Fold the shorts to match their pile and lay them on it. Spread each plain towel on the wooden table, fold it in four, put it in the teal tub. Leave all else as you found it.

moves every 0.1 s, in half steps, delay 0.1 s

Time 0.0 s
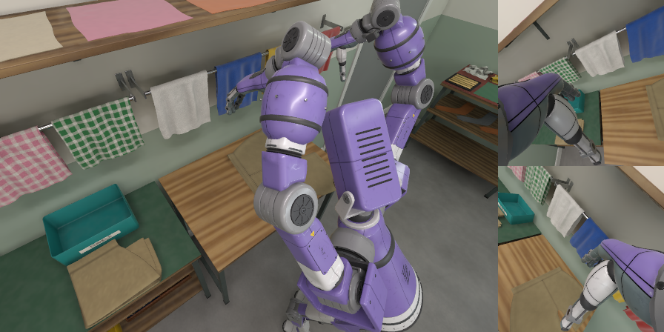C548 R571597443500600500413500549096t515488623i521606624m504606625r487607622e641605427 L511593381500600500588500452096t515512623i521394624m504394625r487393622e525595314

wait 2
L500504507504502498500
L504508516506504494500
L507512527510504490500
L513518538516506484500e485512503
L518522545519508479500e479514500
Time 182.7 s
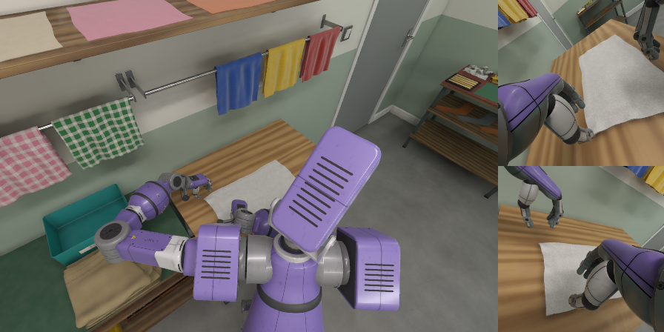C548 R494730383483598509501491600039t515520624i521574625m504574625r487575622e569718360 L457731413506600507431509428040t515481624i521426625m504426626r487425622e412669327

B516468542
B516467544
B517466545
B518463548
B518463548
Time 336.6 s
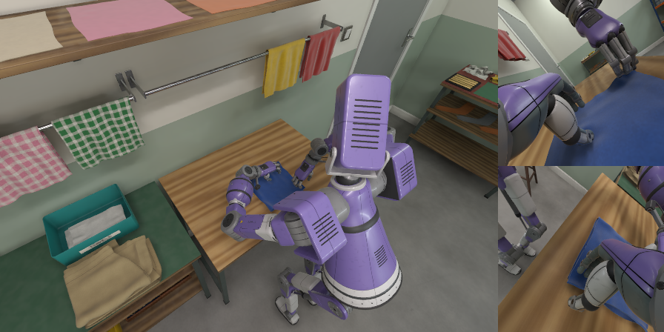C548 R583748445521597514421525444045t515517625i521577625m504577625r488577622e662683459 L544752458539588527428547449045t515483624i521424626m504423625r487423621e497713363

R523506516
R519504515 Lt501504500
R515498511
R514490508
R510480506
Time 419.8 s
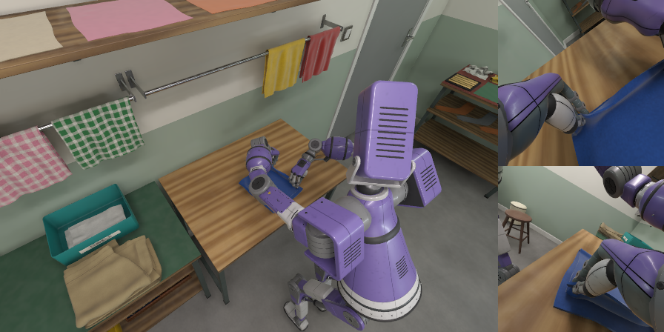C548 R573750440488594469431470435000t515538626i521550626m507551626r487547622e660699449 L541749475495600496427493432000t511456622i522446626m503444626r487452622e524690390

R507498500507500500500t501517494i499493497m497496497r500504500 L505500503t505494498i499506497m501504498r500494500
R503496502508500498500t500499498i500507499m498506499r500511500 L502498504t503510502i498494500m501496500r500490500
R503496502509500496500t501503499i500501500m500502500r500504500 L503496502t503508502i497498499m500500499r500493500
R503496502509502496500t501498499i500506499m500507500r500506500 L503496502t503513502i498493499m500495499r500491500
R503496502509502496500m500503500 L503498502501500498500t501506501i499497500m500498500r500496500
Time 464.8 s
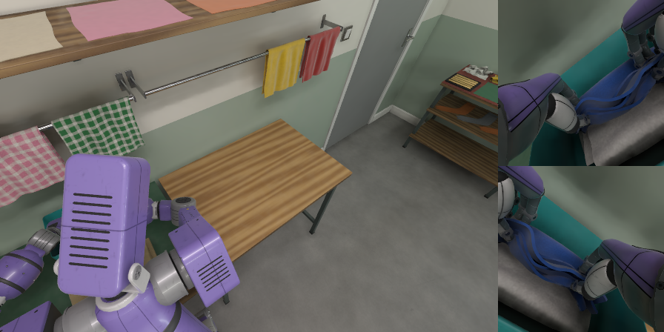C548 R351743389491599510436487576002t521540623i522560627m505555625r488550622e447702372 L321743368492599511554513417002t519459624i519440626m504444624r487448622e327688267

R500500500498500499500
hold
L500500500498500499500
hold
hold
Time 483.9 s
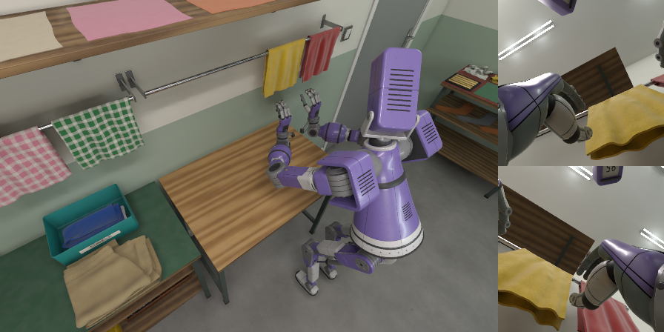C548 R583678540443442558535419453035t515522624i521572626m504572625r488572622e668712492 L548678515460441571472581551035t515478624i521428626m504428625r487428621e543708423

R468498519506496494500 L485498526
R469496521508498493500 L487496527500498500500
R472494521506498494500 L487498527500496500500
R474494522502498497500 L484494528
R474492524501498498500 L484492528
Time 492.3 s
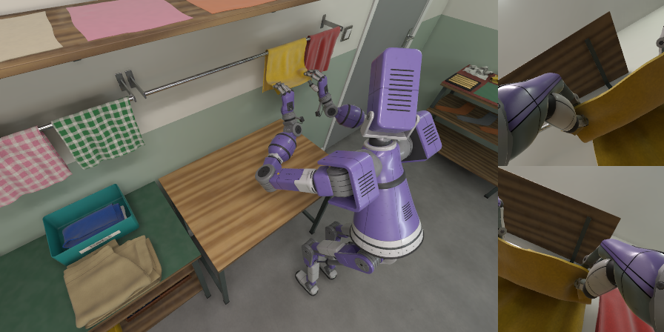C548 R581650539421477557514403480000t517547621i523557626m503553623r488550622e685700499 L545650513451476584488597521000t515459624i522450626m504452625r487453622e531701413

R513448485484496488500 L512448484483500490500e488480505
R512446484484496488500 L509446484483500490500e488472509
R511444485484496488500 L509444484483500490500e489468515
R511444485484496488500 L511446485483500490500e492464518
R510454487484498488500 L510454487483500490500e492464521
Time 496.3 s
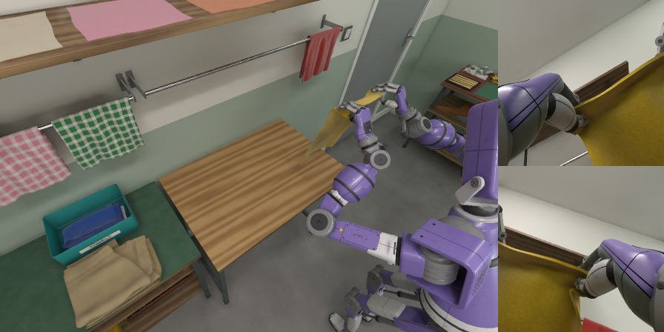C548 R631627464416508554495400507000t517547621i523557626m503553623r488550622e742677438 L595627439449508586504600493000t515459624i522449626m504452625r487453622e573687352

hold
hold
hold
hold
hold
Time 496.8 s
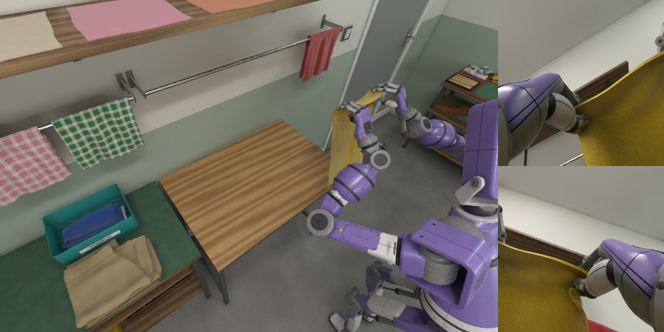C548 R631627464416508554495400507000t517547621i523557626m503553623r488550622e742677438 L596627439449508586504600493000t515459624i522449626m504452625r487453622e573687352

hold
B500502498
B501505496
B501507494
B501509493
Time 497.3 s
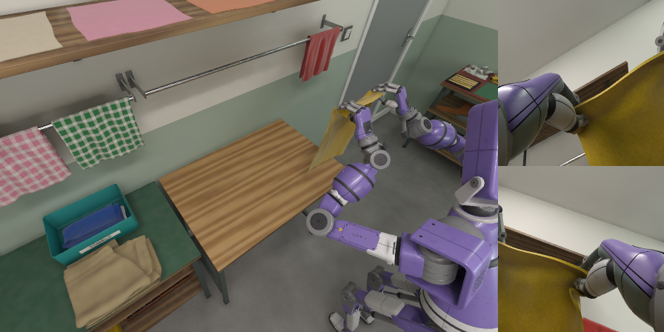C548 R632627464417507555495400507000t517547621i523557626m503553623r488550622e742677437 L595627439450508586504600493000t515459624i522449626m504452625r487453622e572687352

B501512491
B502514488
B502516486
B502518485
B502521483
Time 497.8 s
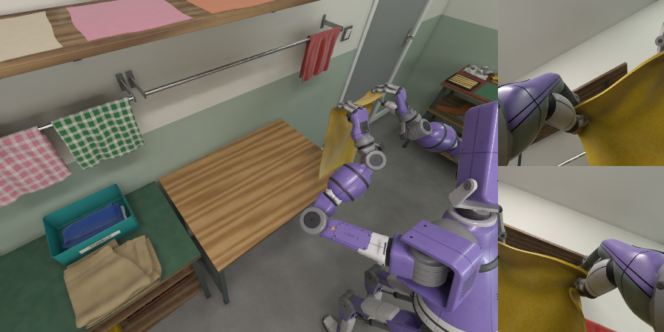C548 R631627463419508558496400507000t517547621i523557626m503553623r488550622e740677432 L594627439453508588504600493000t515459624i522449626m504452625r487453622e567687353

B502523481
B503525480
B503526478
B503528476
B504529475
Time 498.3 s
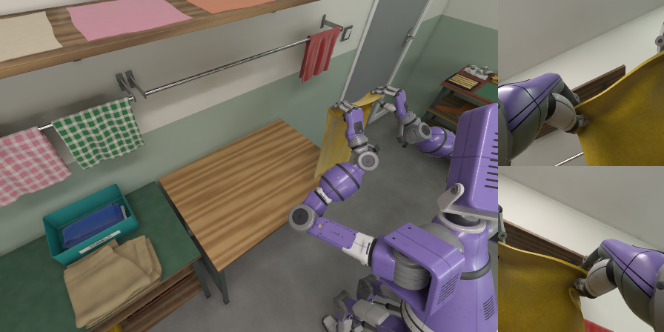C548 R629627460424508565496400507000t517547621i523557626m503553623r488550622e737677421 L591627440460508591503600492000t515459624i522450626m504452625r487453622e558687356

B504531474
B504534473
B504535472
B504535471
B505536469
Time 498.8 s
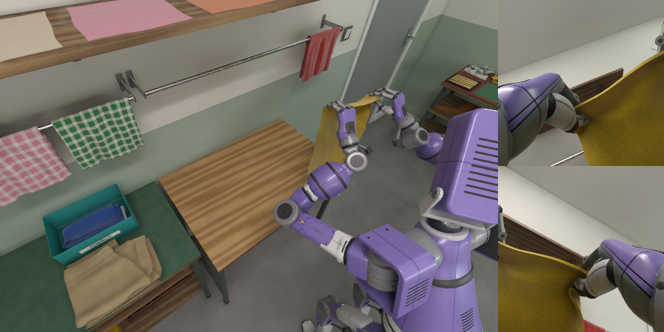C548 R627627457431507572497400507000t517548621i523557626m503553623r488550622e730677408 L586627440470508595502600492000t515459624i522450626m504452625r487453622e546687360

B505536469
B505538468
B505539468
B505539468
B505539467
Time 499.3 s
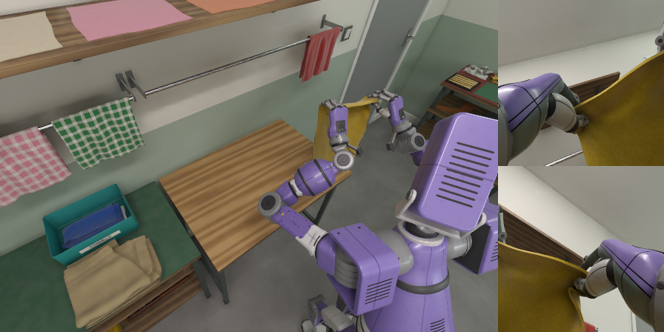C548 R625627453440507580498400508000t517548621i523557626m503553624r488550622e721677392 L582627442482508598501600492000t515459624i522450626m504452625r487453622e532687368

B505539467
B505540467
B505540467
B505540467
B505539467
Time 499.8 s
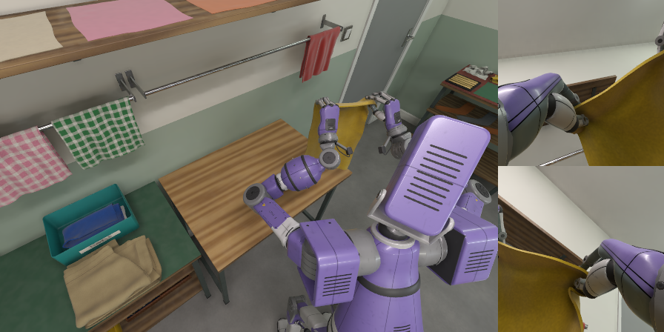C548 R621627450451507587499400508000t517548621i523557626m503553624r488550622e709677378 L578627445494508599500600492000t515459624i522450626m504451626r487453622e518687377

B505539468
B504538469
B504537469
B504535470
B505535471
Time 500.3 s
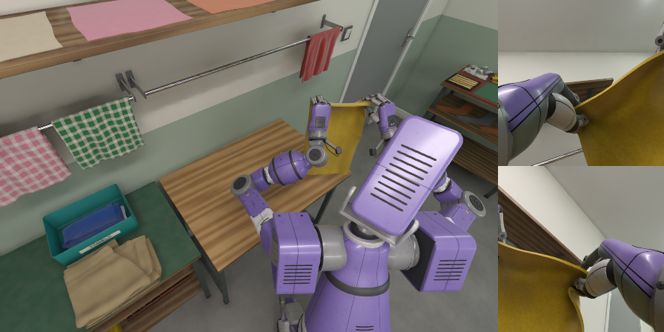C548 R618627447462507592500400508000t517548621i523557626m503553624r488550622e696677365 L574627447506508599499600492000t515459624i522450626m504451626r487453622e507687387

B504533473
Rt503527484 B504532473
B504531474
B503529476
B503528477
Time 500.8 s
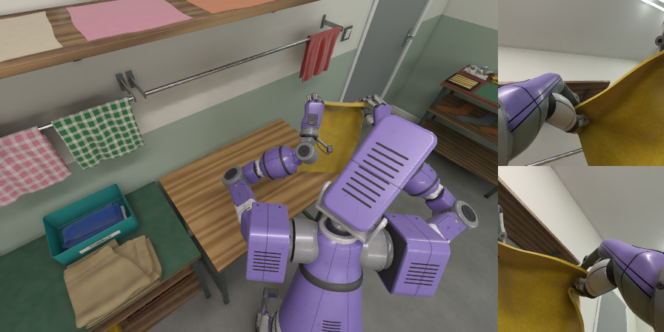C548 R614627446471507596501400508000t517548621i523557626m503553624r488550622e683677355 L571627450516508598499600492000t515459624i522450626m504451626r487453622e498687397

B503526479
B503523481
B502521482
B502520483
B502518485
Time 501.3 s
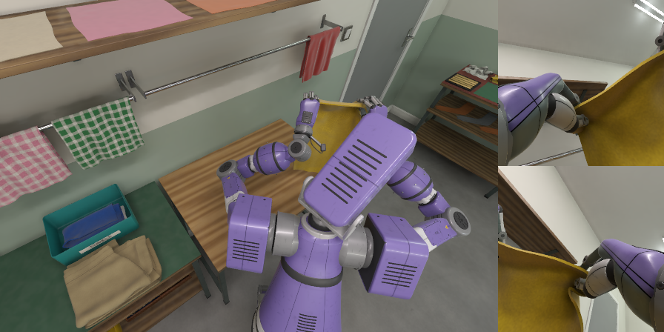C548 R612627445479508597501400508000t517548621i523557626m503553624r488550622e673677349 L569627452524508597498600492000t516459624i522450626m504451626r487453622e492687405

B502515487
Ri496476489 B502513489
B501510492
B500508494
B500506495
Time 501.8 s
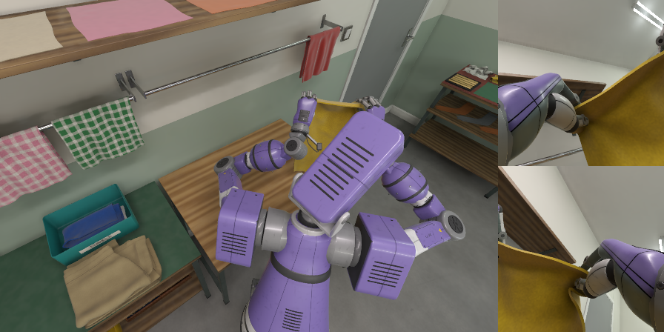C548 R610627444483508598502400508000t516548621i522557626m503553624r488550622e667677345 L568627454528508596498600492000t516459624i522450626m504451626r487453622e488687410

hold
hold
hold
hold
hold
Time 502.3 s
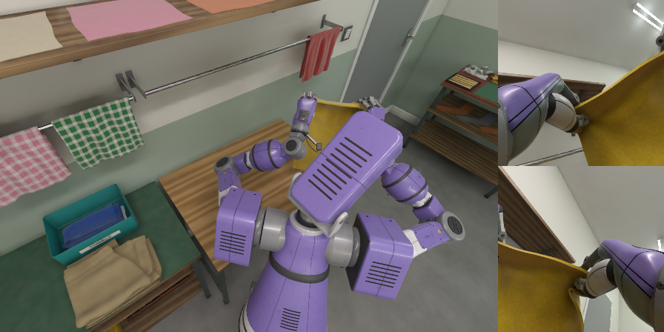C548 R611627444484508598502400508000t516548621i522557626m503553624r488550622e666677345 L568627453529508595497600492000t516459624i522450626m504451626r487453622e488687411

hold
hold
hold
hold
hold
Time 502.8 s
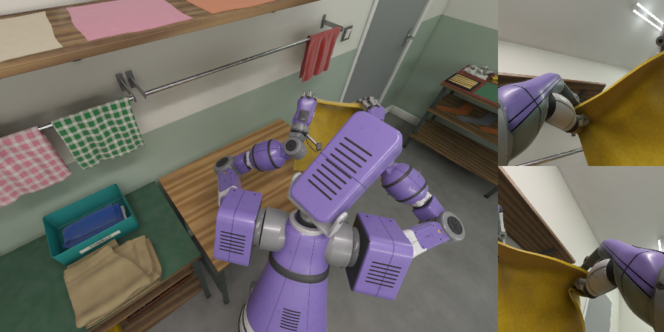C548 R610627444484508598502400508000t516548621i522557626m503553624r488550622e666677345 L568627453529508595498600492000t516459624i522450626m504451626r487453622e488687411

hold
hold
hold
hold
hold
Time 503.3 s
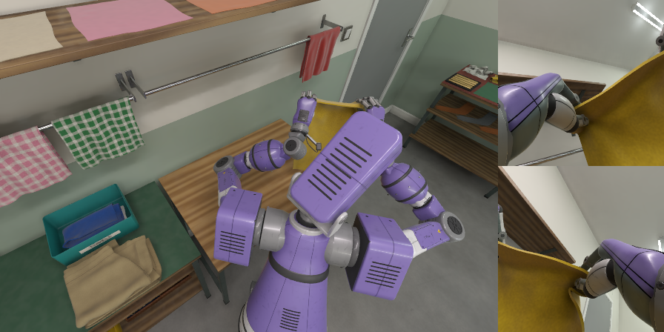C548 R610627444484508598502400508000t516548621i522557626m503553624r488550622e666677345 L568627453529508595498600492000t516459624i522450626m504451626r487453622e488687411

R496502502496502502500 L498502508496504502500
R493504505491504504500 L497506517493506505500
R489508507487506506500 L493508528488510509500
R485510510484508507500 L492510534484514512500
R481514512479508509500 L490512541481516512500
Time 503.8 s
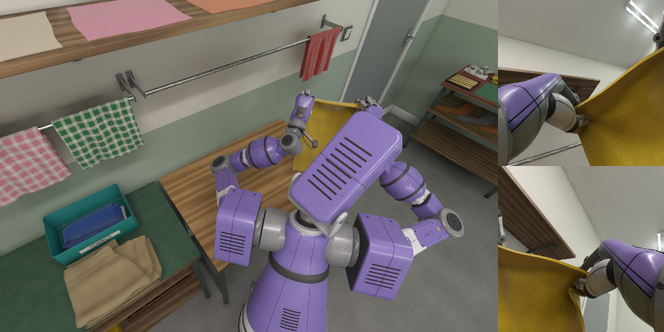C548 R609629445487514598506401515000t516548621i522557626m503553624r488550622e666676347 L567629458533517593492599485000t516459624i522450626m504451626r487453622e484685411

R480514514476510509500 L490512545480516514500m502513493
R480514514476510509500 L492512546479518516500
R479514516476510509500 L493514544480518514500e460454498
R479514516476510509500 L492514546479518513500e464452498
R479514516476510509500e478478543 L492514546478518515500m503512493
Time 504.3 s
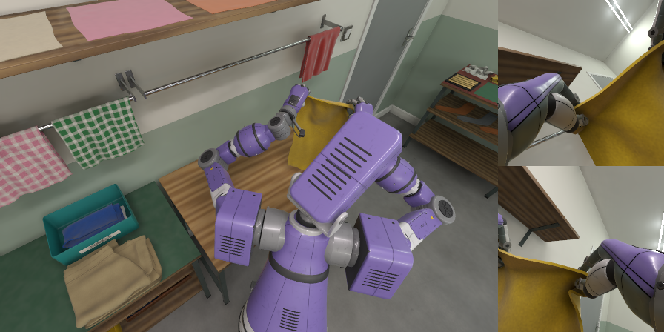C548 R604633449493534594517408535000t516548621i522557626m503553624r488550622e662672357 L565634470544538582475592470000t515458624i522449626m502452626r487453622e474676411

R478514517476510509500e472478544 L495514545478518515500
R477514516476510509500e469480545 L495514545478518515500
R476514518476510509500 L496514546479518516500
R477514519476510509500 L495514548479518516500
R475512523476510509500 L496514551478518515500i496526487
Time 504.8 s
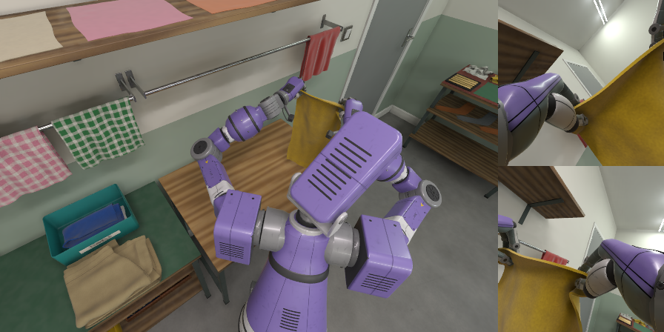C548 R597638454497554584529420552000t516548621i522557626m503554624r488550622e654667369 L564639482549560563457580458000t515458624i522449626m503452626r487453622e469662410

R473512526476510509500 L497512554478518515500
R472514525476510509500 L498510555479518516500
R473514523478510510500 L500512548480516514500
R477516512481510510500 L501518531481516512500
R478520501484508507500m502490496 L496520514485514510500
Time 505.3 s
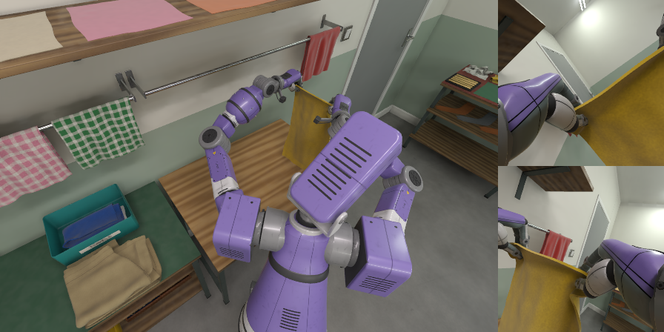C548 R590643460498571571541436565000t516548621i522557626m503554624r488550622e642663380 L564643495548577542440564452000t515458624i522449626m503452626r487453622e478650413

R475528490491504504500 L484528495
R470534480e490508506 L473536482498502503500
R467538476 L466538475
R469538477r500499500 L466538475e447518483
R468542479497500501500 L468542479
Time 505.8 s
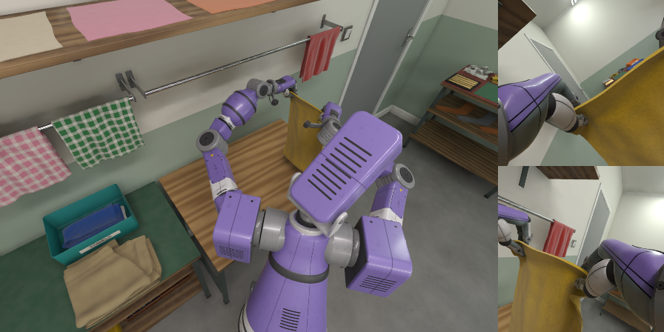C548 R583652455498575566544441567000t517548621i522557626m504554624r488550622e637664384 L557652491547581535435559452000t515458624i522449626m503451626r487453622e475653413

R468538479 L470540480
R470538480 L471538478
R473540479 L471538478
R471540478e485516505 L471540478499500502500
R470538480e485514505 L472540481
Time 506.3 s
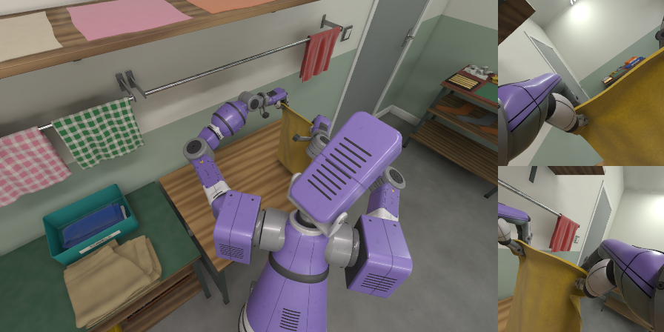C548 R575663450498575566545442568000t517548621i522557626m504554624r488549622e633670386 L549663486547581535435559452000t515458624i522449626m503451626r487453622e463659407

R472540481497500501500e481518505 L472540481
R472542481e481520505 L473542479
R470540480 L473540479
R471540478 L472540481499500502500
R473538479 L472540481
